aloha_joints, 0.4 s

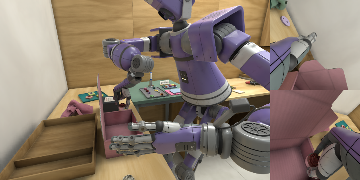R joints 114 7 -103 110 72 -113 160, 404 0 122, 0 0 -100, 55 -83 0, 19, tips 15 25 124, 15 72 125, 6 45 63, -10 42 56. L joints 3 56 16 104 145 -45 21, 442 289 218, 14 -97 18, -95 -7 32, 30, tips 55 -104 75, 27 -143 97, 4 -154 102, -18 -145 97. Torso joints 432. Base. Camera 592 578 387, -38 -87 -30, -91 41 -4
[0.049, 0.972, 0.287, 1.809, 2.535, -0.785, 0.370, 0.31, 0.055, -0.104, 0.075, 0.027, -0.143, 0.097, 0.004, -0.154, 0.102, -0.018, -0.145, 0.097, 1.992, 0.116, -1.799, 1.928, 1.248, -1.977, 2.789, 0.19, 0.015, 0.025, 0.124, 0.015, 0.072, 0.125, 0.006, 0.045, 0.063, -0.010, 0.042, 0.056, 0.432, 0.000, 0.000, 0.000]

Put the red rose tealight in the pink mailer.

[0.048, 0.972, 0.287, 1.809, 2.535, -0.785, 0.370, 0.32, 0.055, -0.104, 0.075, 0.027, -0.144, 0.096, 0.004, -0.153, 0.102, -0.017, -0.145, 0.097, 1.944, -0.024, -1.960, 1.738, 1.244, -1.827, 2.862, 0.03, 0.015, 0.034, 0.122, 0.017, 0.062, 0.123, 0.006, 0.045, 0.063, -0.010, 0.042, 0.056, 0.431, 0.000, 0.000, 0.000]
